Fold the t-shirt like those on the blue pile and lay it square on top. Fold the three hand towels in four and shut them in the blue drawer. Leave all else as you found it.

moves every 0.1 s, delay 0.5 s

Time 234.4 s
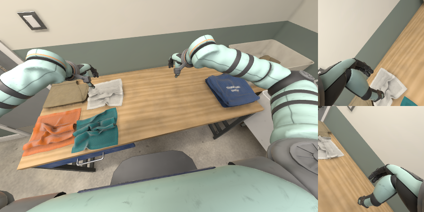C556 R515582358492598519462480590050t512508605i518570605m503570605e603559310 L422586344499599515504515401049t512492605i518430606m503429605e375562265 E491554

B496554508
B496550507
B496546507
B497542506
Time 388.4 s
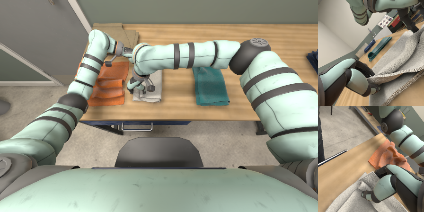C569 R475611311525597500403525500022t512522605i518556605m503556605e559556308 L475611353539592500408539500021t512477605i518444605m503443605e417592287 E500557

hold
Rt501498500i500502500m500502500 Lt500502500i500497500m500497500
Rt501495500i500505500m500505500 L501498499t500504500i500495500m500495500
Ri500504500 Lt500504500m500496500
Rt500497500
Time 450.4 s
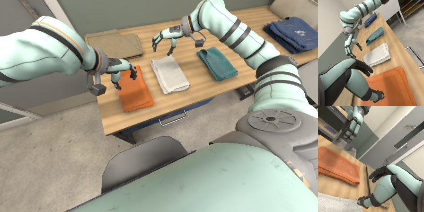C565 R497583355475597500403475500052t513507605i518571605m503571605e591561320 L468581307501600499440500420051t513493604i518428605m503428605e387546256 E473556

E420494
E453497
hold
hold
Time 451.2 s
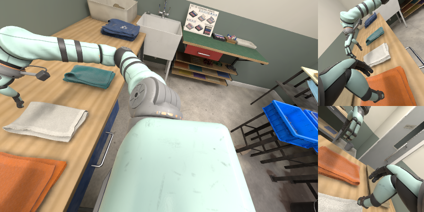C551 R394587295487597479449475417052t513507605i518571605m503571605e472565358 L420585245501600500537500407051t513493604i518428605m503428605e421550150 E415552

E502500
E514499
E536498
E564496
E594494
E620493
E641492
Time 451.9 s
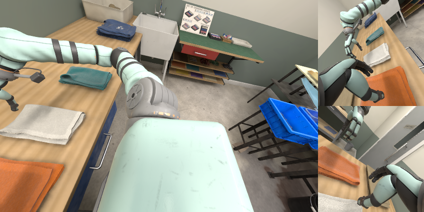C551 R393587294487597479450475417052t513507605i518571605m503571605e471565357 L419585244501600500539500408051t513493604i518428605m503428605e422551149 E414552

E655491
E662490
E661490
E652491
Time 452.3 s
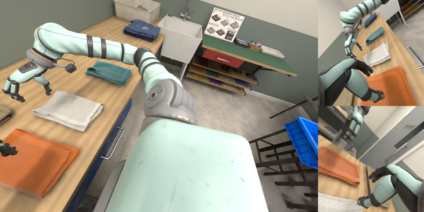C553 R410587317483597482432475431052t513507605i518571605m503571605e501565360 L424584262501600500516500401051t513493604i518428605m503428605e404550169 E428551

E636492
E613493
E585495
E553497
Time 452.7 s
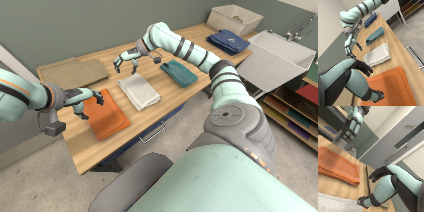C557 R480585351476597497404475487052t513507605i518571605m503571605e579563330 L458583300501600500452500412051t513493604i518428605m503428605e385549239 E465549

hold
hold
hold
hold
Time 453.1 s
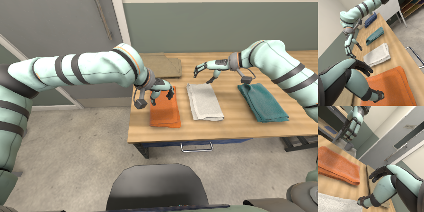C558 R553585339478597511414475545052t513507605i518571605m503571605e621563265 L505582309500600499410500456051t513493604i518428605m503428605e410548301 E501546

hold
hold
hold
B499498500
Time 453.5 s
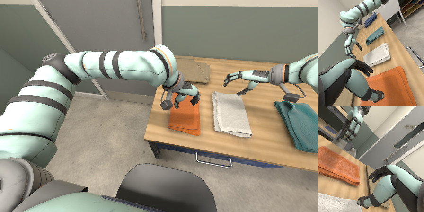C557 R571585327480597515423475559052t513507605i518571605m503571605e625563242 L519583306500600499404500473051t513493604i518428605m503428605e424548316 E511546

B495494500
B489488500
B484482500
B479477500
B475472500
B471467500
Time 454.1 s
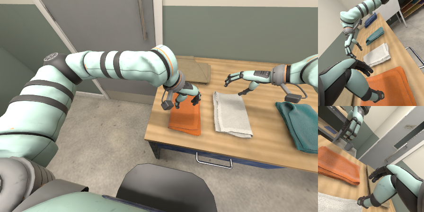C557 R572585326481597515423476560052t513507605i518571605m503571605e625563241 L519583306500600499404500473051t513493604i518428605m503428605e425548316 E512546

B467463500
B463460500
B460456499
B458453499
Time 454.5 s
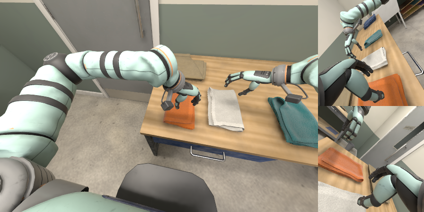C557 R572585326481597515423476560052t513507605i518571605m503571605e624563242 L519582306500600499404500473051t513493604i518428605m503428605e424548317 E512546

B456451500
B455450500
B454448500
B453448500
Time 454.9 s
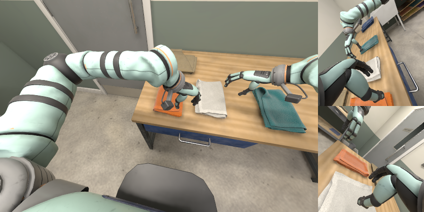C557 R572585326481597515423476560052t513507605i518571605m503571605e624563243 L519583306500600499404500473051t513493604i518428605m503428605e423548318 E512546

B453448500
B454449499
B456451499
B458453500
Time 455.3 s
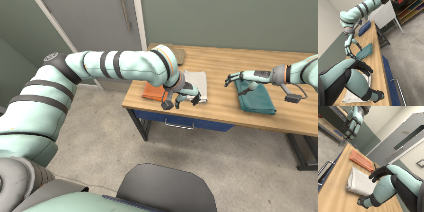C557 R572585326481597515424475560052t513507605i518571605m503571605e623563244 L519583306500600499404500473051t513493604i518428605m503428605e422548319 E512546

B460456500
B463459500
B467463500
B470466500
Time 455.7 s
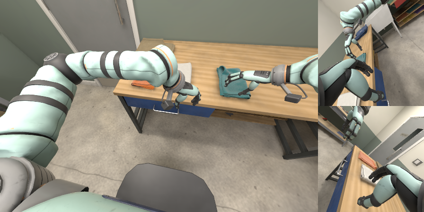C557 R572585327480597515424475560052t513507605i518571605m503571605e623563245 L519582306500600499404500473051t513493604i518428605m503428605e422548319 E512546

B474471500
B479477500
B484482499
B488487500
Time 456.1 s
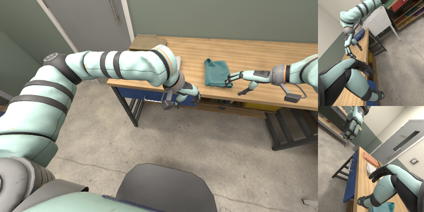C557 R572585327480597515424475560052t513507605i518571605m503571605e623563245 L519582307500600499404500473051t513493604i518428605m503428605e422549319 E512546

B493492500
hold
hold
hold
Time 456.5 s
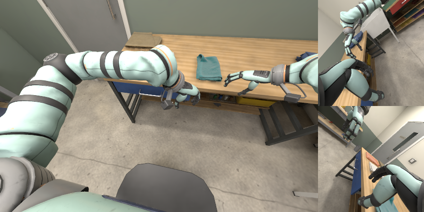C557 R571585327480597515424475559052t513507605i518571605m503571605e623564244 L519583307500600499404500473051t513493604i518428605m503428605e423549318 E512546

hold
hold
hold
R499504499e499506503 L499504499e499500502
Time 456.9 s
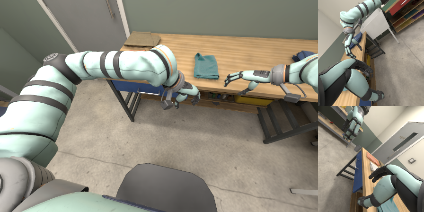C557 R571585327480597515424475560052t513507605i518571605m503571605e625563242 L519583307500600499404500473051t513493604i518428605m503428605e424549316 E512546

R499513501499500500500e501514504 L499513501499500500500e499503505
R499521501e503521505 L499520502e500509508
R499523501e504524504 L499522501e501512509
R499519500e504522503 L499520499e501512509
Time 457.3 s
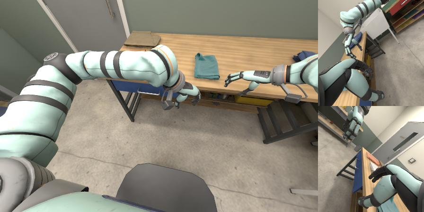C557 R572585326481597515424475560052t513507605i518571605m503571605e625563241 L519582306500600499404500473051t513493604i518428605m503428605e425548316 E512546

R499512498e505517503 L499513497e502508508
R499503496501500500500e504509502 L498504496501500500500e501501505
R498496497501500500500 Le500497502
L499496498
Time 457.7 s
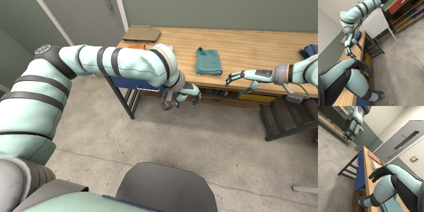C559 R571586323480597514424476560052t513507605i518571605m503571605e625561239 L518583303500600498404500473051t513493604i518428605m503428605e424543314 E512546

hold
hold
hold
Lt505498501i500496500m500499500
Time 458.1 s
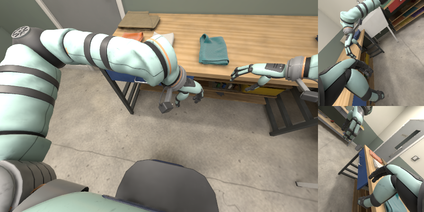C561 R570581317480597515423476559052t513507605i518571605m503571605e626558233 L517578297500600499404500473051t513493604i518428605m503428605e423536311 E512546

Lt527484499i501484497m500491501
Lt544463488i503469490m500472499
Lt542445473i504460481m500454489
Lt517437461m500454481
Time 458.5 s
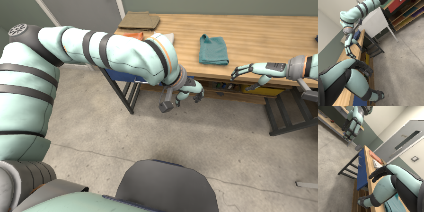C561 R570581318480597515423475559052t513507605i518571605m503571605e627558234 L517578297500600499404500473051t513493604i518428605m503428605e423535312 E512546

Lt492448465m500473485
Lt488470479i501490491m500486489
Lt491488491i501497497m500496496
L499499499t497498499i499513507m501507505
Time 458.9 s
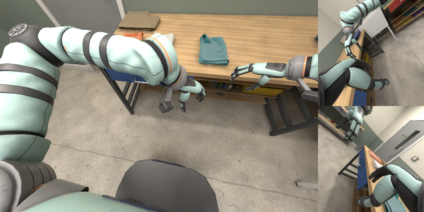C561 R570581318480597515423475559052t513507605i518571605m503571605e627558234 L517578297500600499404500473051t546473601i519408601m503412607e423535312 E512546

Lt501502502i498536511m501530513
Lt502504504i498546504m501547508
Lt504504503i498537496m500545499
Lm500528493
